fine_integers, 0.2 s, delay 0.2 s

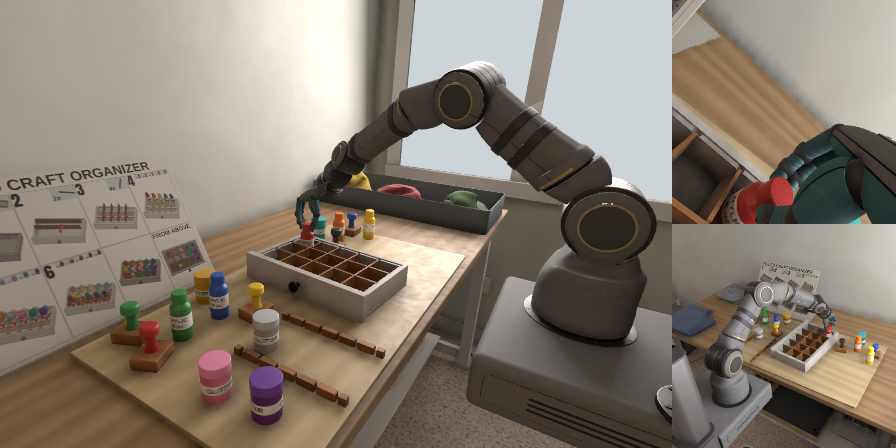R 646 -116 101, 4 0 -100, 98 -18 4, 18, tips 13 25 104, 17 56 105, 4 55 105. Base. Camera 121 638 421, 48 -82 -32, -86 -52 4
64588,-11629,10121,23967,19925,399,1763,1259,2486,10420,1739,5565,10536,373,5452,10491,0,0,0

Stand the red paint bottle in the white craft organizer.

64585,-11651,9931,24048,19813,423,1668,1269,2376,10421,1755,5668,10536,370,5543,10480,13,12,0
